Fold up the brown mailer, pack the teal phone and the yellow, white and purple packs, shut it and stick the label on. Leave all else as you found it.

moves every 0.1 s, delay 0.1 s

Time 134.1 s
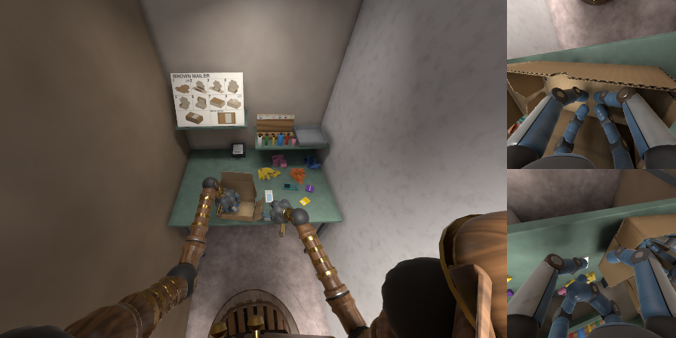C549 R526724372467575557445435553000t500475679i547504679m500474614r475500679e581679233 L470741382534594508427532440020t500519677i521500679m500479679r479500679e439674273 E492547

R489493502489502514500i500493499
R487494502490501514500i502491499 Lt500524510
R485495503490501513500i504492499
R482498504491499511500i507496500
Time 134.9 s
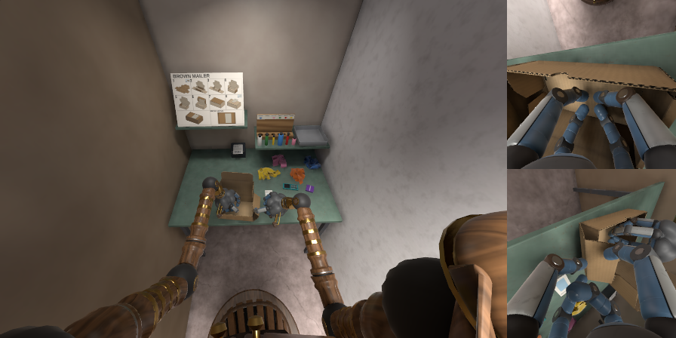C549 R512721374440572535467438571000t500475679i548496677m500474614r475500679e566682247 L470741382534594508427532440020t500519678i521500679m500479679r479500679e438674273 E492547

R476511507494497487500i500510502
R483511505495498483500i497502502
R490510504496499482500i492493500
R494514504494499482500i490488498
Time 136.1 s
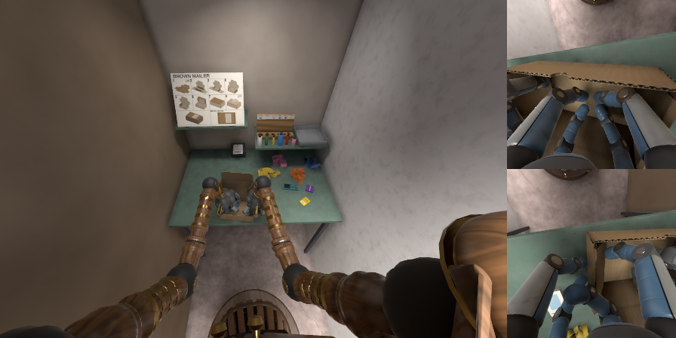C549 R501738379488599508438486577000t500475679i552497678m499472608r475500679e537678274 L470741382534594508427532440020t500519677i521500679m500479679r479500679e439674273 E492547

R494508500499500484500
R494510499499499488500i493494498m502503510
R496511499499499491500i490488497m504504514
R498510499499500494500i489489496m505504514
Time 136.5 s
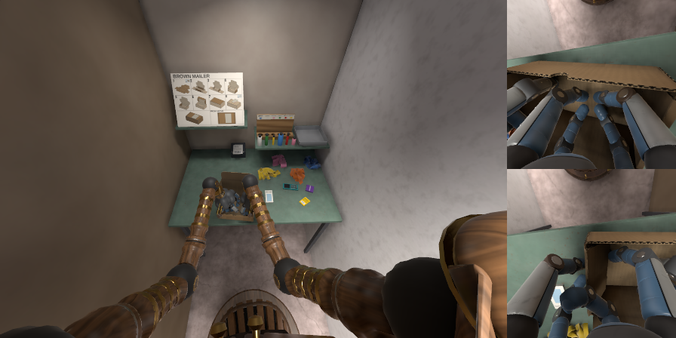C549 R500739380507600506436500577000t500475679i550504679m498471602r475500679e531675278 L470741383534594508427532440020t500518677i521500679m500479679r479500679e439674273 E492547

R500508498i491490497m505504514
R502503498501500501500i495496499m505504514r501501500
R504497498501500505500t500502499i499501500
R506493498501500509500
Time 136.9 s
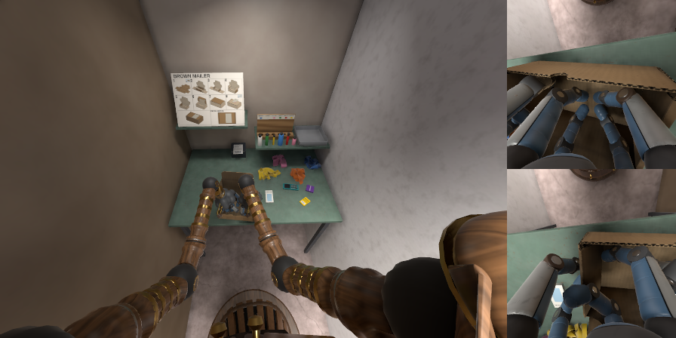C549 R500739379511599506436503577000t500474679i543495678m503472606r474499679e530674278 L471741382535594508427532440020t500518677i521500679m500479679r479500679e439674273 E492547

R506490498501500510500t500501499i504504500m495501505 Lt500525510
R505492499500500507500t500502499i504502500m495501504r503501499
Rt500503499i500497499m495500501r503501499
Rt500504499i494490498m495500500
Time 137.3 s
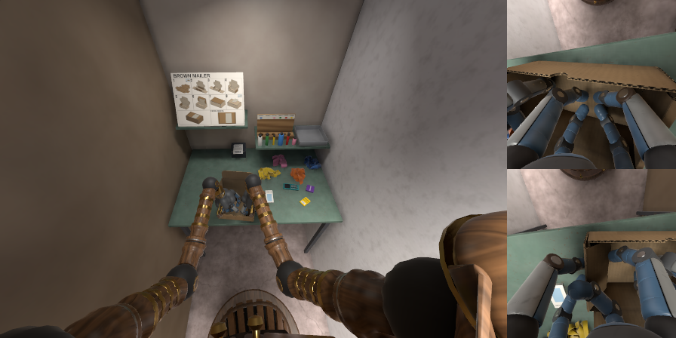C549 R500736379500600507437495577000t500475679i552506680m501475615r475500679e534676275 L471741382535593508427532440020t500518677i521500679m500479679r479500679e439674272 E492547

Ri488488497m496499497
Rt500509501i487488498m498499496r507500500 Lt500525510
Rt500509501i493491502m502499495
Rm505499496
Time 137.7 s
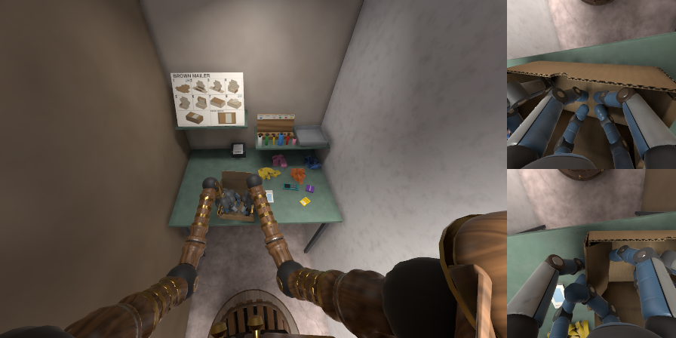C549 R501736379500600507437494578000t500477680i553505680m496474613r477500679e534676275 L471741382535594508427532440020t500518677i521500679m500479679r479500679e439674272 E492547

Ri494492500m505500498r503501499
Rt500504499m505500502r501502500 Lt500525510
Rt500503499m504501505r500502500
Rm501502508r499502501
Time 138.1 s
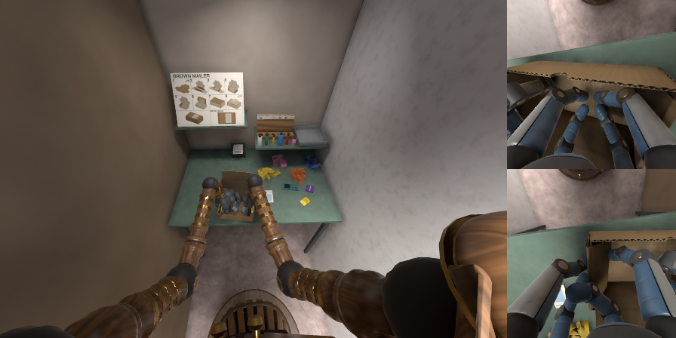C549 R501736379500600507437494578000t500481682i552505683m502473610r480500680e534676275 L470741382534594508427532440020t500518677i521500679m500479679r479500679e439674272 E492547

hold
hold
Rm495499496
Rm495499494
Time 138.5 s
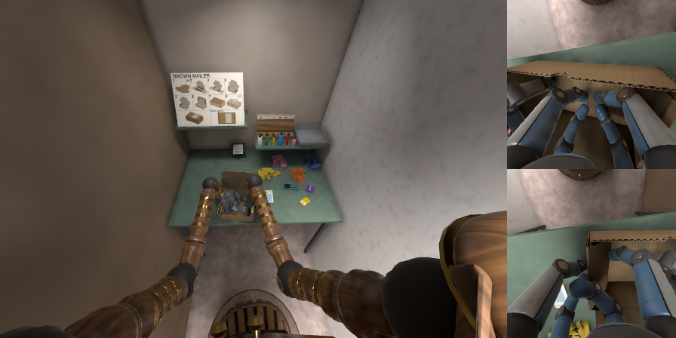C549 R501736379500600507437494578000t500480682i552505683m503475616r478501681e534676275 L470741382534594508427532440020t500518677i521500679m500479679r479500679e439674272 E492547

Rm495499491
Rm497499493r501501500
Rm499499497
Rm502500503
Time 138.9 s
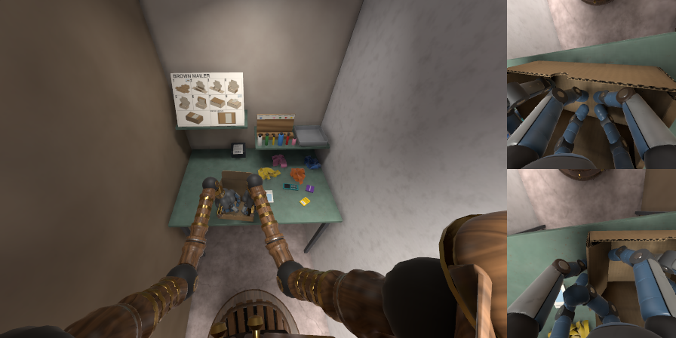C549 R501736379499600507437494578000t500480682i552505683m497474608r478501681e534676275 L470741382534594508427532440020t500518677i521500679m500479679r479500679e439674272 E492547

R501499499
hold
R501499500499499498500
R501501500499499496500
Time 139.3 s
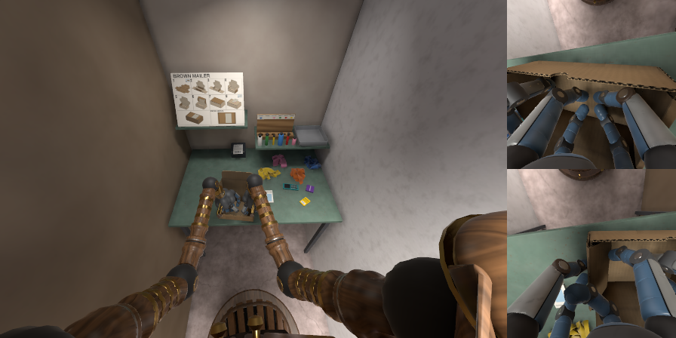C549 R501736379499600507437494578000t500481682i552505683m499474610r479501681e534676275 L470741382534594508427532440020t500518677i521500679m500479679r479500679e439674272 E492547

R501503499499499494500m501501504r501501500
R501505499499499494500t500503499i494493499m503501506r503500499
R501505499499500495500t500503500i494493500m503502509r502500500
Rt500505500i495493500m504503511
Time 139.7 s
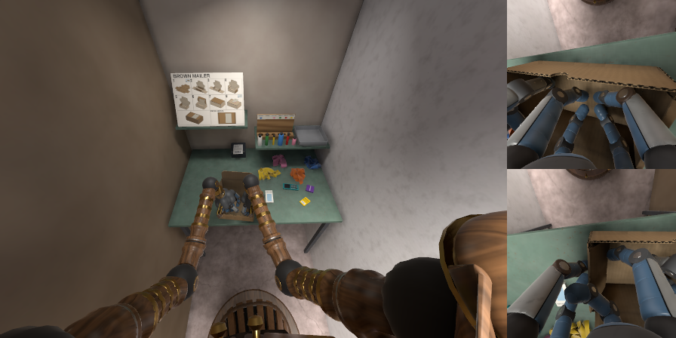C549 R501737379507600507437499577000t500483681i551502683m499473610r480502681e532676276 L470741382534594508427532440020t500518677i521500679m500479679r479500679e439674272 E492547

Rt500505499i494493500m504504512
Rt500505499i494493500m504505514
hold
Rt500504499m499501502
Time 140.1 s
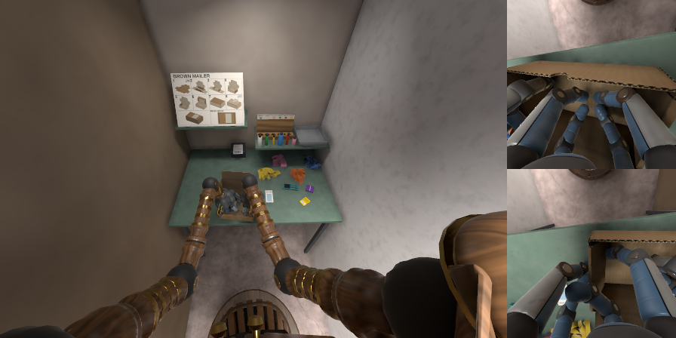C549 R502737379509599507437500578000t500486681i549498684m501473612r481502681e531675277 L470741382534594508427532440020t500518677i521500679m500479679r479500679e439674273 E492547

Ri495494500m498502501
R500506498m497502502
R500508499t500504498i496493500m497502504
R499510499499499499500i496493500m498502507
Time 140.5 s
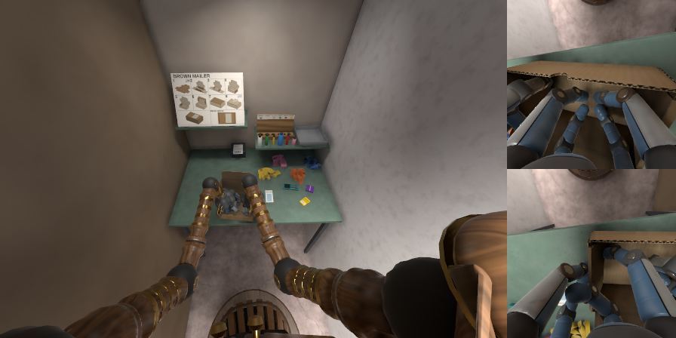C549 R502737379509599506437501578000t500487682i546496685m499474610r481502681e531675277 L470741382534594508427532440020t500518677i521500679m500479679r479500679e439674273 E492547

R498512499499499498500m500503510
R497514499499500496500
Ri497495500m503502507
Ri497495500m505503512 Lt500525509
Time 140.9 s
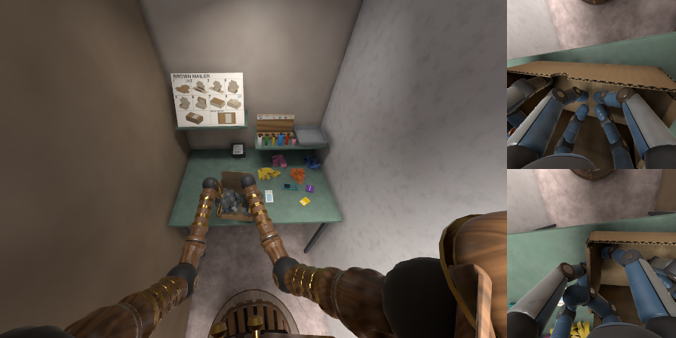C549 R501738380512599506437503577000t500486682i544492685m498473607r481502681e530675279 L470741383534594508427532440020t500519677i521500679m500479679r479500679e439674273 E492547

R500507498500500503500i496494500m505505514r501500500
R501501497501500506500i496494500m505504514r502500500
R501498497501500506500i495495500m506505514r503500500
R500496497501499505500i495495499m505505513
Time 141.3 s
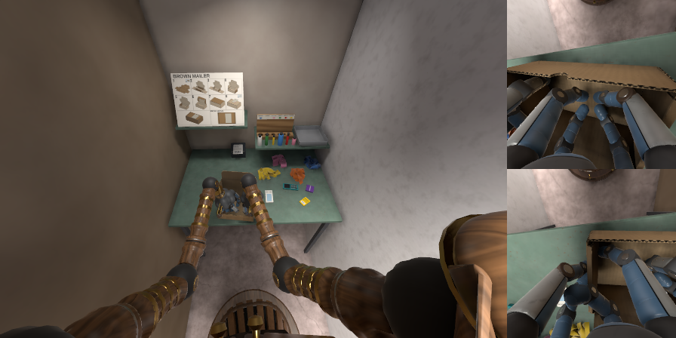C549 R501737379508599506437501577000t500486682i542487686m500473609r482501681e531675278 L470741382534594508427532440020t500518677i521500679m500479679r479500679e439674273 E492547

R500496497501499504500
R499497498500500504500
R499498499i495494499m495497494
Ri494494499m495496489
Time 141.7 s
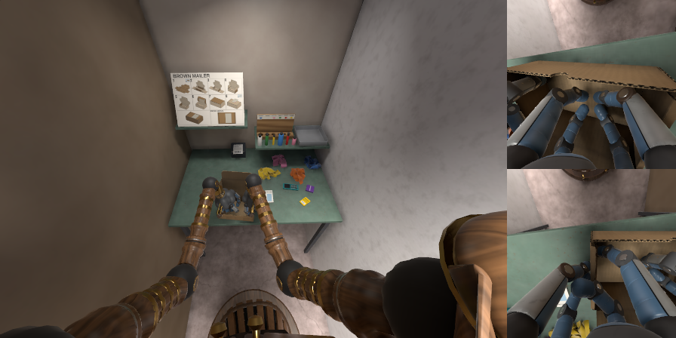C549 R502736379501600507437496577000t500487682i541486686m504476618r483501682e534676276 L470741382534594508427532440020t500519677i521500679m500479679r479500679e439674272 E492547

R498502500500500497500i494493499m495496488
R499504499500500495500i494493498m496497489r502500499 Lt500525510
R499506499499500494500m498499496r503500499
R499507499499499495500i494493498m500501504r504500499
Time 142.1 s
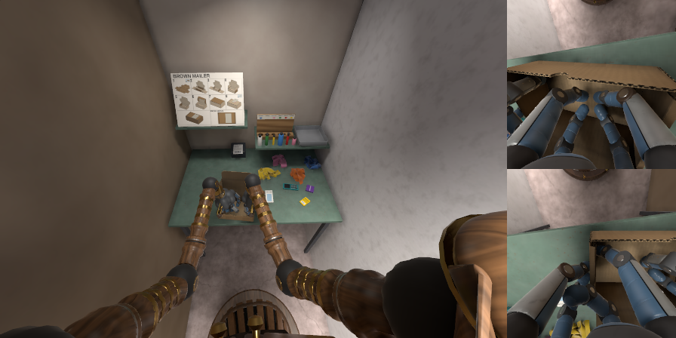C549 R502736379504600507437497578000t500487682i540484687m498472606r484501681e533676276 L470741382534594508427532440020t500519677i521500679m500479679r479500679e439674272 E492547

R500506500
R500504500500500498500
Rm504502507
Ri493493498m505503510
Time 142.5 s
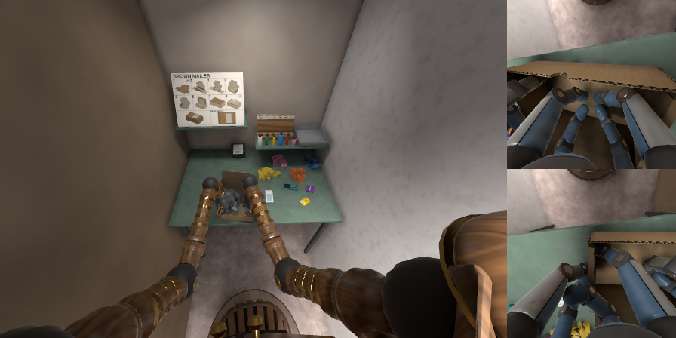C549 R502737379509599506437501578000t500487682i540483687m498473609r486500681e532675277 L470741382534594508427532440020t500519677i521500679m500479679r479500679e439674273 E492547

R501504499i493492498m506504511
R500509499500499499500m505505510
R500515499500499498500
R500518498499499497500i493492497m502505510
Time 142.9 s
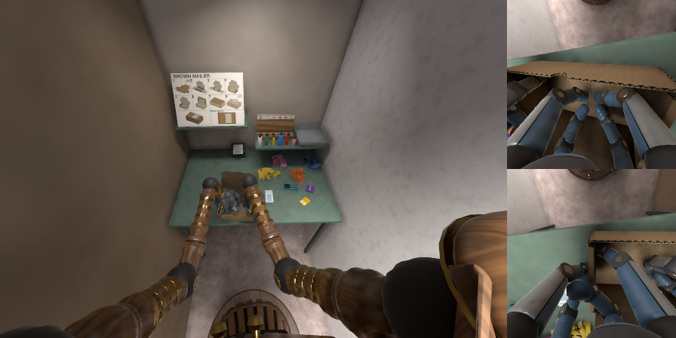C549 R501737379509599506437501578000t500487682i540482688m501474613r486500681e531675278 L470741382534594508427532440020t500519677i521500679m500479679r479500679e439674273 E492547

R500519498499499496500 Lt500525510
R500521497500499496500
R501522497m497501508
R501523497500499496500m496502510
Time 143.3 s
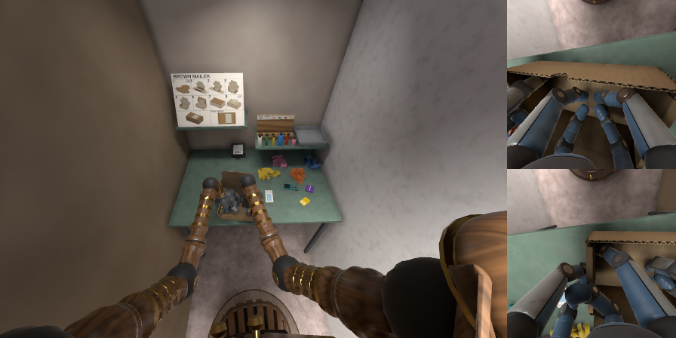C549 R501739380511599505437503578000t500487682i540481687m501473608r486499681e530674280 L470741383534594508427532440020t500519677i521500679m500479679r479500679e439674274 E492547

R501524497m495504512
R502524497501499496500m495505514
Rm497505514
R502523497502498496500m500505514
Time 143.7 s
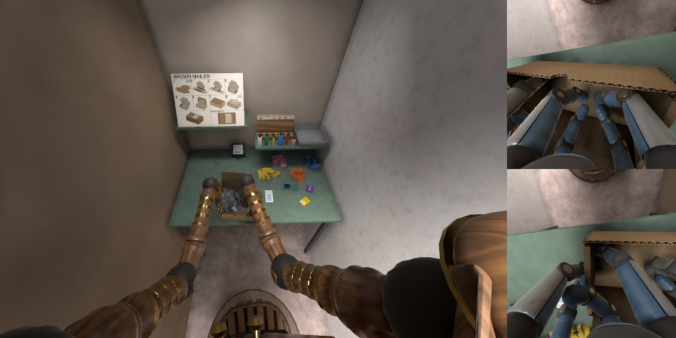C549 R501739381513599504438505578000t500485683i539480687m498472608r485498682e529674282 L470741383534594509427532440020t500518677i521500679m500479679r479500679e439674274 E492547

hold
hold
R503517496502499498500
R504510496502499500500
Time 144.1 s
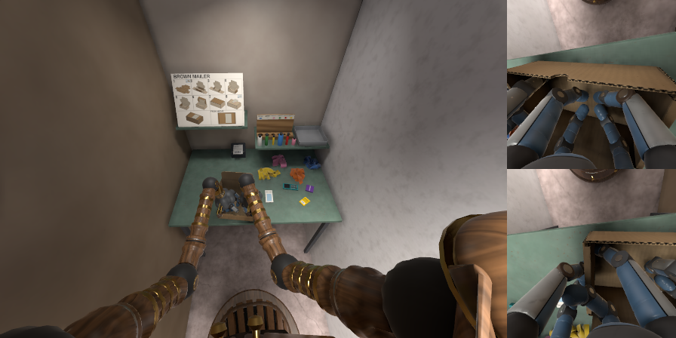C549 R501739381513599504437505578000t500485683i539480687m497472609r485498682e529674282 L470741383534594509427532440020t500518677i521500679m500479679r479500679e439674274 E492547

R503504496502499501500m504503506
R502499497502499501500m505504509
R502498497501499501500m505505511
Ri492491497m506505512r502501499
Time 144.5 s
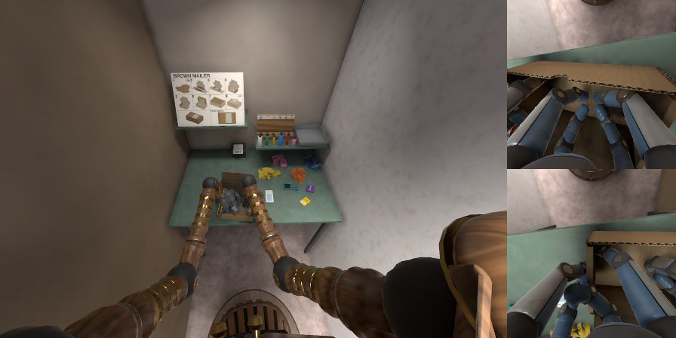C549 R502738379510599505437502578000t500486682i540481688m500473611r485500682e531675278 L470741382534594508427532440020t500518677i521500679m500479679r479500679e439674273 E492547

Rt500503499m504505512
Rt500502499i490490497m503504511r502500500
hold
Rt500490501i503507501m497499498r493500501
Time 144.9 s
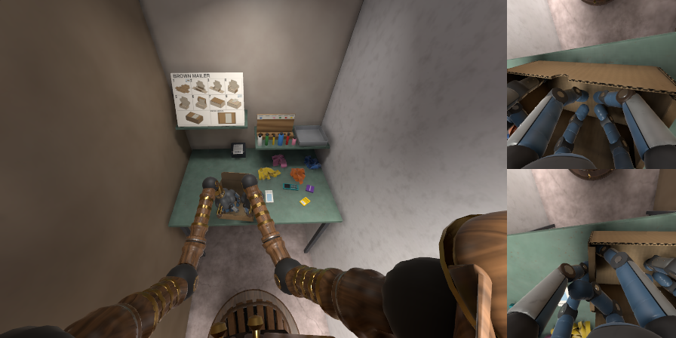C549 R502737379509599506437501578000t500487682i541482689m502475615r486500681e532675277 L470741382534594508427532440020t500519677i521500679m500479679r479500679e439674272 E492547

Rt500490500i507513501m495498495
Rt500490500m495498493r493500501
Rt500490499m497499494r493500500
Rt500489500i503503500m500500497r493500500
